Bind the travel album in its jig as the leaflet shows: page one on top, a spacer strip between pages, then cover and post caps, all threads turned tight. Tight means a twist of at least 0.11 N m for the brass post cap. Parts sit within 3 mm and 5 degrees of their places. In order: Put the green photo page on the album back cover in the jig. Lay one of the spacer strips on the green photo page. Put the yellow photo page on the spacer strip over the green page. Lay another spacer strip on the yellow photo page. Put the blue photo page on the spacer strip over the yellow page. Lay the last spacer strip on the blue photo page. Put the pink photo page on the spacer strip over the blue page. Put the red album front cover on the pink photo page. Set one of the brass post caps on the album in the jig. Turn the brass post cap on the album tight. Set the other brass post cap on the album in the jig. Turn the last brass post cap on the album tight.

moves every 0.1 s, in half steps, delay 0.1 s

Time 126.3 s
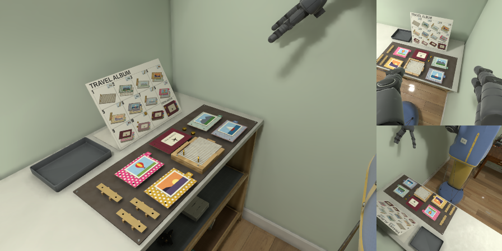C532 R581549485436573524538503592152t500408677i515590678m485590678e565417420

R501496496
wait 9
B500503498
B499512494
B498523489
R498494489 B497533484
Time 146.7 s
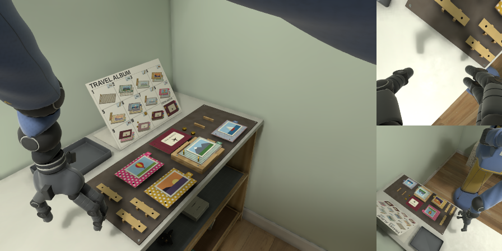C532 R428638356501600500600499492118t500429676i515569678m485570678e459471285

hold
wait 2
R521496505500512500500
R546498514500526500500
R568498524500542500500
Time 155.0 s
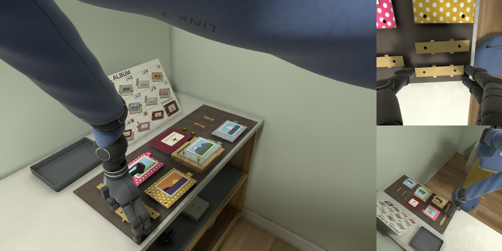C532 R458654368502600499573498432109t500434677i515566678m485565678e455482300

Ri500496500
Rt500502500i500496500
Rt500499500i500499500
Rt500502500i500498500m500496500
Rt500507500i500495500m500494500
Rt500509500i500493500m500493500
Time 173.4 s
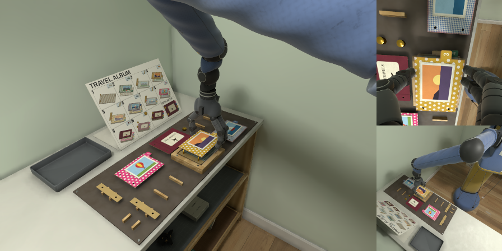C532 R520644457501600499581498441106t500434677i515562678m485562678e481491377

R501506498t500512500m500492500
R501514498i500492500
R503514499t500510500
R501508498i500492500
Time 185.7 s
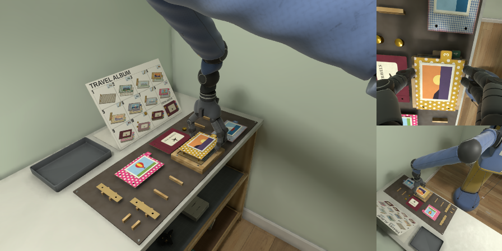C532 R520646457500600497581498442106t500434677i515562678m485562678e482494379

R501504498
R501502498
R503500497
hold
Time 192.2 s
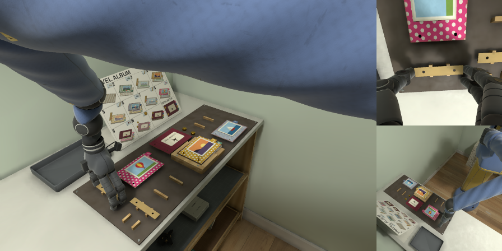C532 R436655394502600499573498432106t500434677i515562678m485562679e452497310

R503464499t500510500i500491500m500494499
R508440501i500489500m500495499
R519420507i500488500m500496499
R539428520t500506500i500489500m500499500
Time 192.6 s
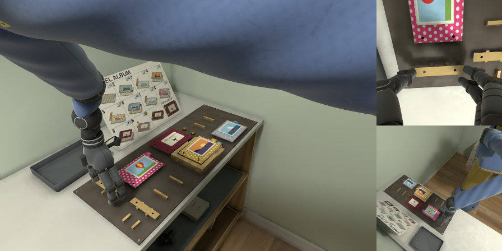C532 R437646394502600499573498432100t500437677i515563678m485555678e453490308

R567458539t500504500i500491500m500502500
R584486551t500503500i500492500m500503500e508496554
R588496557t500502500i500494500m500504500
R589498555
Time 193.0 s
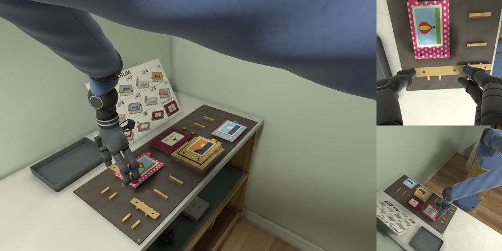C532 R452638403501600499573498432102t500435677i515562678m485556678e456486316

R588496550t500502500i500495500m500503500
R588494550
R590496551t500502500i500496500e514510569
R591498554
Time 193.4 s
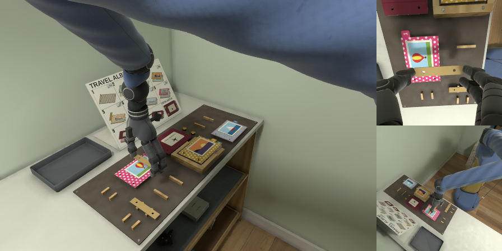C532 R471638415501600498573498432104t500434676i515562678m485559678e458487328

R591498556m500501500
R589498553
R588496552
R581502548t500502500
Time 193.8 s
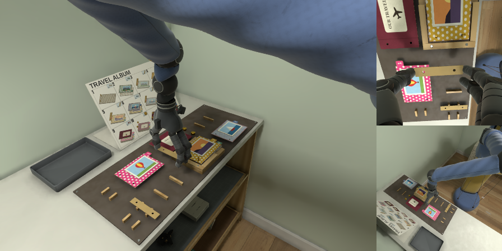C532 R491638427501600498573498432105t500434676i515562678m485560678e462490343

R571514540e523524567
R548524527
R523528512
R506520500
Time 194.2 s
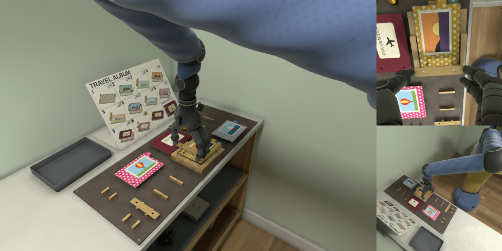C532 R503642435501600498573498432105t500434676i515562678m485560678e465494353

hold
hold
hold
hold
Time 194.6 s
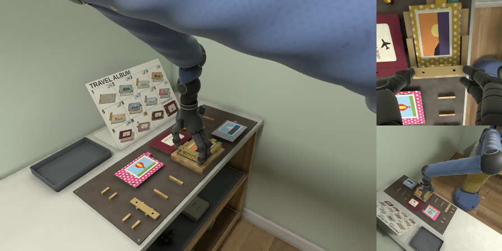C532 R504644435502600498573498432105t500434676i515562678m485560678e465495353

R503504499
R503512499
R501512498
R501508496
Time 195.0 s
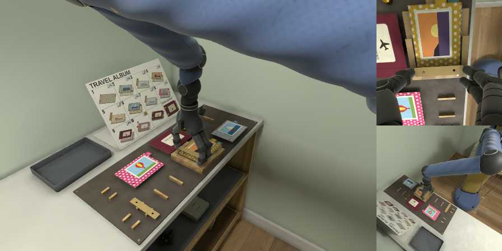C532 R504646435502600498573498432105t500434676i515562678m485560678e465497354

R501504496
hold
R501498498
R501498498
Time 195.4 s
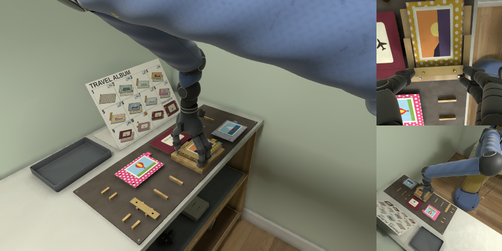C532 R504648435502600499573498432105t500434676i515562678m485560678e465498354

R501498496
hold
R503498497
hold
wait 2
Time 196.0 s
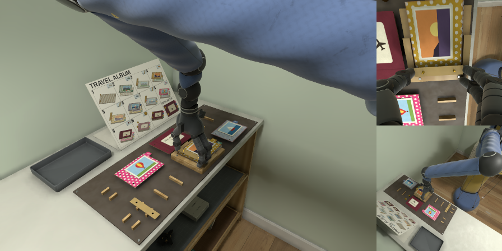C532 R504648435502600499573498432105t500434676i515562678m485560678e465498354

hold
hold
R501498498
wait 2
Rt500501500i500499500
Rt500501500i500500501
Rt500498500i500501500m500502500
Rt500497500i500502500m500503500
Rt500495500i500504500m500505500
Rt500494500i500507500m500509500
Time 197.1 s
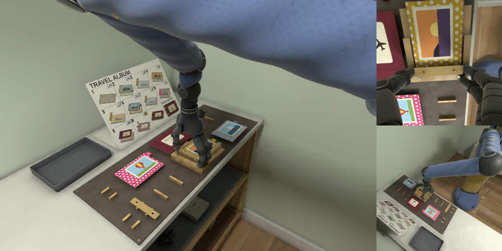C532 R504648435502600498573498432109t500431676i515564678m485562678e465498354

Rt500496500i500505500m500509500
Rm500508500
Rt500500501m500504500
Rm500499500
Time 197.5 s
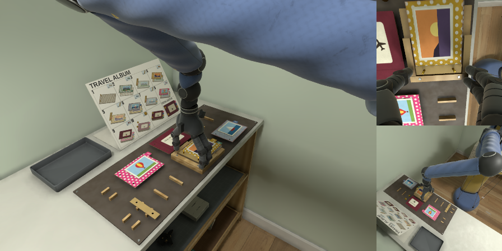C532 R504648435502600499573498432121t500427676i515569678m485572678e465498354

Rt500501500
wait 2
R503472499t500501500
R508448507
R531446532t500501500
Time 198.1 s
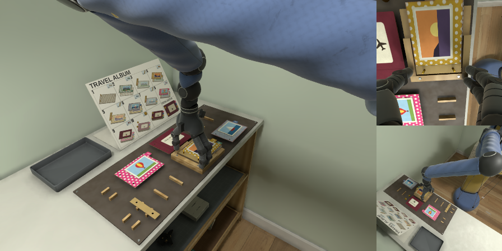C532 R504645435502600499573498432119t500428676i515570678m485570678e465495353

R554458562500498500500e535488563
R567478579500496500500e548502587
R570494584499494502500
R570498584
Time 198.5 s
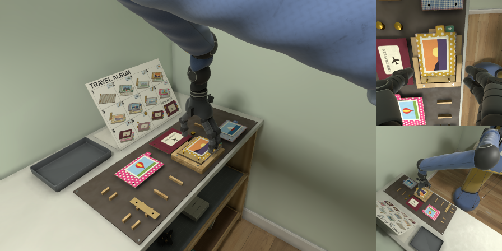C532 R516638449502600498575498433119t500429676i515570678m485570678e475494369

R571494582502496501500
R571494580502494501500
R572494583
R572496585502496501500
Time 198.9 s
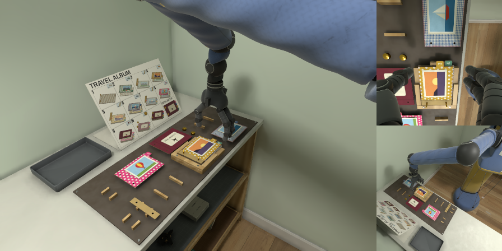C532 R531638468501600498577498437119t500429676i515570678m485570678e487498386

R572496585502496501500e575522582
R571498582502496501500
R569500580502496501500
R559516568502496501500
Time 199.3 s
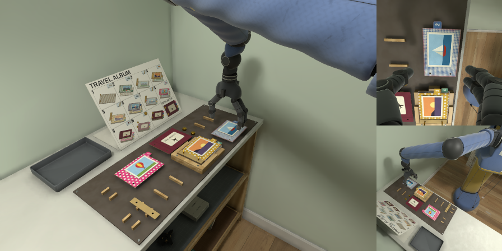C532 R547638487501600498579498439119t500429676i515570678m485570678e503502402

R547532553502496501500
R524536528
R508530507
R499514497
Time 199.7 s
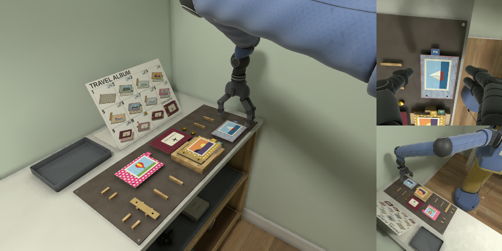C532 R555645497501600498580498441119t500429676i515570678m485570678e511509409

hold
R501498496
hold
hold
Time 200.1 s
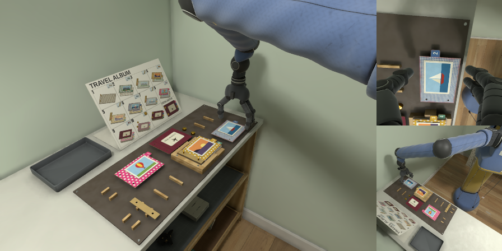C532 R555647497501600499580498441119t500429676i515570678m485570678e511510409

hold
R499512496
R500528494
R501532496
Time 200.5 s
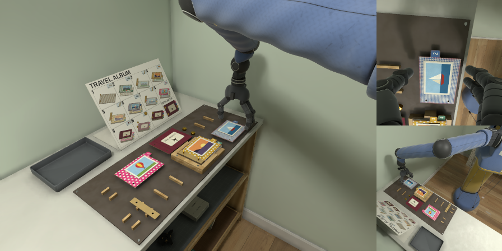C532 R555650497501600499580498441119t500429676i515570678m485570678e511513409

R501526496
hold
R501500496
hold
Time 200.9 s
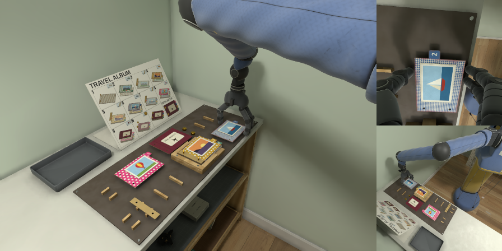C532 R555654496501600499580498441119t500429676i515570678m485570678e511515409

hold
R501496498t500504500i500496500m500496500
R499494497499500497500t500505500i500495500
Ri500495500m500495500
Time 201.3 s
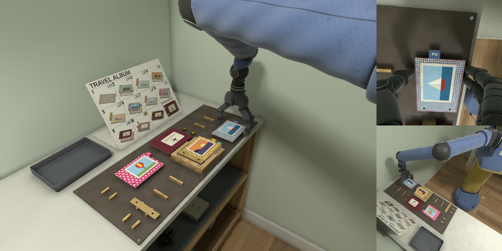C532 R555654496502600499580498441113t500431676i515567678m485567678e511515409

R501496496t500503500i500495500m500495500
Ri500496500m500495500
Rt500503500
Rt500503501i500497500
Rt500508501i500493500m500494500
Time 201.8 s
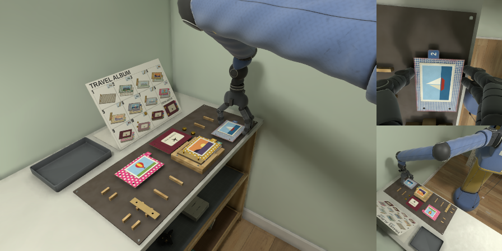C532 R555654496502600498580497441107t500433676i515563678m485563678e511515409

Rt500512501i500490501m500491501
R501492498
R501472498t500514500i500488500m500489500
R500446494
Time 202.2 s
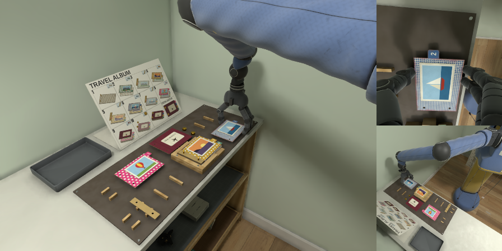C532 R555652496502600498580497441105t500434677i515562678m485562678e510514409

R488424481i500489500e489454488
R474418465t500513500i500490500m500491500
R453446441500500500500t500511500i500491500m500492500
R437480420t500510500i500492500m500493500
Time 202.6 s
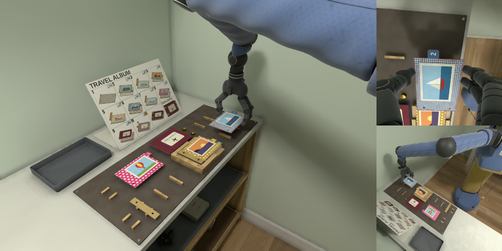C532 R549638489502600499580498441105t500434676i515561678m485562678e502502401

R428496415t500509501i500493501m500494501
R427498413t500508501i500494501
R429498413m500495500
R431498414t500509501i500493500m500493500e448488437
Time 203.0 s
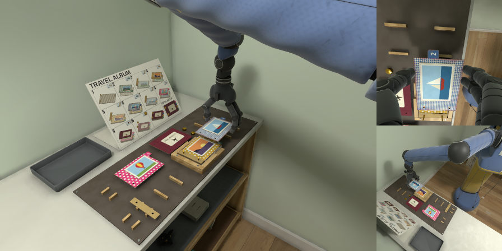C532 R533638471502600499580498440106t500434677i515562678m485562678e485499385

R437504420t500512501i500491500m500492500
R447512433m500491500
R466522458m500492500
R487526483t500511500
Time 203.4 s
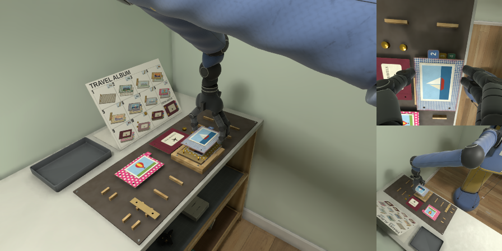C532 R521641457502600499580498440105t500434677i515561678m485562678e476499373

R499518496
R501504498499500502500
R501494496t500510500i500492500m500493500
hold
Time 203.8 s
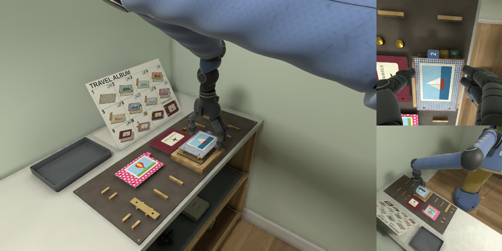C532 R520644457502600498580498441105t500434676i515561678m485562678e476500373

Ri500493500
Rt500509500m500494500
R501498498
R501500498t500508501
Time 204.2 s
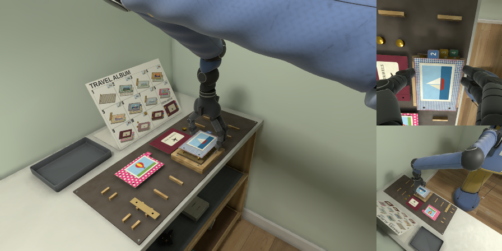C532 R520644457502600498580498441106t500434676i515562678m485562678e476500373

R499504497502502501500i500494500
R499508497m500495500
R501510496
R503510497
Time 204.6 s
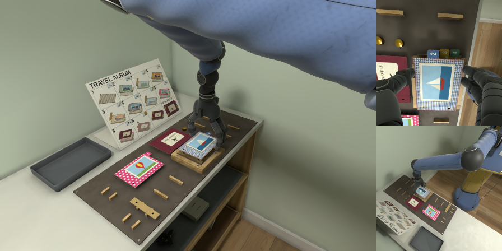C532 R520646457501600499580498440106t500434677i515562678m485562678e476502373

R503506499
R503502499
R501500496
hold
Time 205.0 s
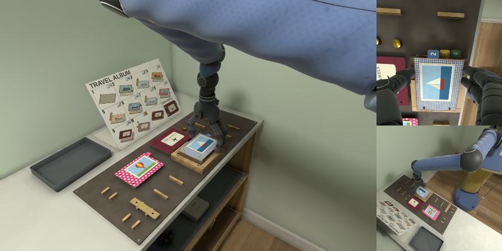C532 R520648457501600499580498440106t500434677i515562678m485562678e476503374

hold
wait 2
R503498497
hold
R503496499
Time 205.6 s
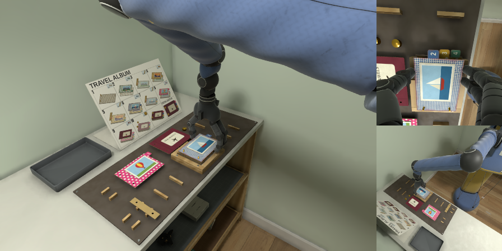C532 R520648457501600499580498440106t500434677i515562678m485562678e476503374

R500496500
R501498498
hold
hold
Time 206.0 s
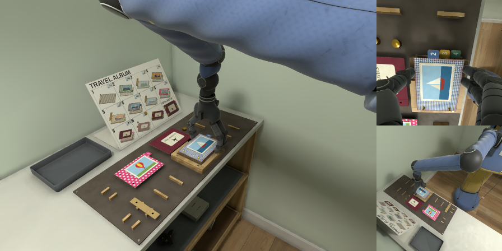C532 R520648457502600499580498440106t500434677i515562678m485562678e476504374

hold
R499500497t500504500i500497500m500497500
R501504498t500501500i500500501m500500501
R501504496t500498500i500501500m500501500
R501502496t500497500i500502500m500503500
